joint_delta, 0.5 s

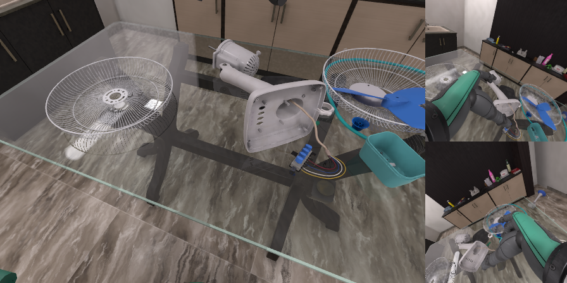R joints 1 62 73 124 93 -95 80, 345 -404 515, 52 70 -48, 76 -64 -11, 72, tips 15 -12 123, 15 106 124, 6 43 74, -10 40 66, -21 39 60. L joints 98 46 -54 140 56 -99 134, 415 42 474, 48 -65 -59, -82 -57 -4, 96, tips 15 12 123, 23 -105 124, 6 -106 125, -10 -39 74, -21 -37 75. Torso joints 255. Camera 128 16 542, 62 14 -77, 20 -98 -2

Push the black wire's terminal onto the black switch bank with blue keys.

R494485482508498513464486t500511502i500489502m500500500r500500500l500500500 L500499499499499501500500t500500500i500500500m500500500r500500493l501499485
